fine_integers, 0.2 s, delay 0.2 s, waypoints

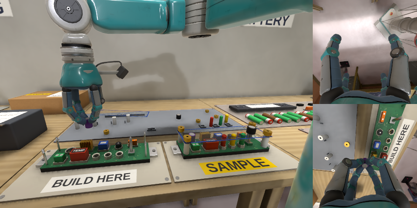R 463 -162 935, 0 0 -100, -26 97 0, 11, tips 0 -11 122, 11 0 122, 0 13 122, -13 0 122. L 311 399 1148, 0 0 -100, 0 -100 0, 126, tips 0 73 123, 73 0 123, 0 -73 123, -73 0 123. Base. Head -46 17. Camera 142 -67 1059, 67 -69 -29, -72 -70 0
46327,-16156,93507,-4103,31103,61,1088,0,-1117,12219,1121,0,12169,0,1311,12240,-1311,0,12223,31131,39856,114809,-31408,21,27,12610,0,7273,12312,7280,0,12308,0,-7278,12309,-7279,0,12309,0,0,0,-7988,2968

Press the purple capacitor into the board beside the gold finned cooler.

46248,-11488,90107,-3191,31239,43,0,0,220,11417,-680,200,11069,-200,-889,10840,889,200,10824,31161,39845,114854,-31414,24,16,12610,0,7273,12311,7281,0,12308,0,-7278,12309,-7279,0,12309,1,-1,2,-7916,2962
